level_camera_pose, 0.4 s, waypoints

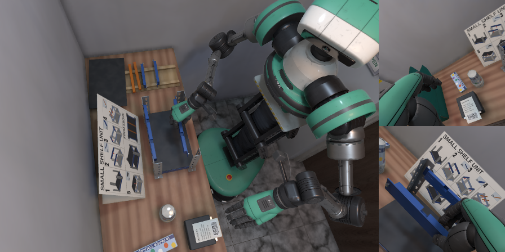R 65 1031 461, -2 100 -4, -91 -3 -42, 8, tips 16 34 124, 21 58 126, 4 55 125, -12 51 122, -28 52 109. L 258 794 90, 0 100 0, 93 0 37, 96, tips 15 12 123, 21 -106 124, 4 -106 125, -13 -107 122, -28 -104 102. Base. Camera 1228, 10 91 40, 99 -10 0
R516758365498600496409497458008t500500500i500500500m500500500r500500500l500500500 L565698272500600500593500537096t500500500i500500500m500500500r500500500l500500500 B500500500

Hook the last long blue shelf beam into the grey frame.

R524758367497600498410496456000t498535482i498476488m500491495r500494497 L565698273
